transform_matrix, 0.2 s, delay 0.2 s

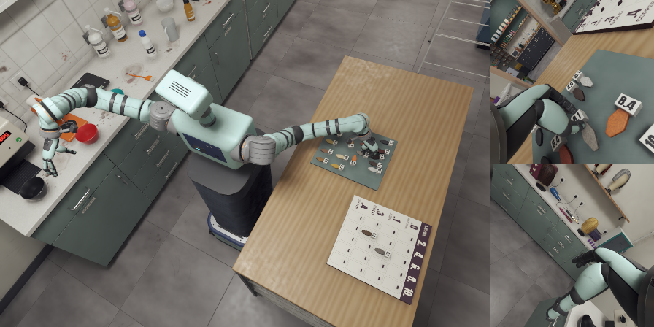R 440 -346 1338, 0 0 -100, 100 0 0, 81, tips 13 -10 103, 18 89 104, 3 90 105. L -327 602 908, 0 -5 -100, -9 -99 5, 6, tips 13 -25 104, 13 -51 105, 6 -36 62. Base. Camera 553 593 2213, -39 -33 -86, -48 87 -12
right matrix: -0.001 1.000 0.000 0.440 1.000 0.001 0.002 -0.346 0.002 0.000 -1.000 1.338; gripper: 0.081; thumb: 0.013 -0.010 0.103; index: 0.018 0.089 0.104; middle: 0.003 0.090 0.105
left matrix: 0.996 -0.095 -0.004 -0.327 -0.095 -0.994 -0.052 0.602 0.001 0.052 -0.999 0.908; gripper: 0.006; thumb: 0.013 -0.025 0.104; index: 0.013 -0.051 0.105; middle: 0.006 -0.036 0.062
base: 0.000 0.000 0.000

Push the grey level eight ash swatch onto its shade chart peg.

right matrix: -0.001 1.000 -0.001 0.440 1.000 0.001 0.003 -0.345 0.003 -0.001 -1.000 1.338
left matrix: 0.996 -0.095 -0.004 -0.323 -0.095 -0.994 -0.052 0.604 0.001 0.052 -0.999 0.932; gripper: 0.000; thumb: 0.014 -0.037 0.100; index: 0.015 -0.038 0.101; middle: 0.006 -0.036 0.057
